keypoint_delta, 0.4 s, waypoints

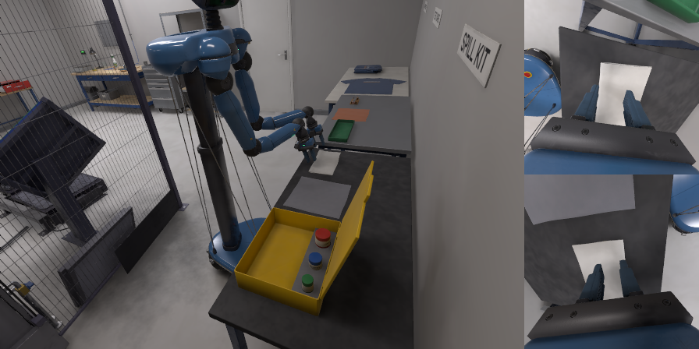R 214 776 1341, 31 94 -13, -86 33 38, 30. L 293 777 1524, 31 94 -13, 87 -34 -37, 45. Base. Camera 1702, -5 54 84, 99 10 0

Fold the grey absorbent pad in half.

R516487371474519508442504526 L522487368457524515453498521 B500500500
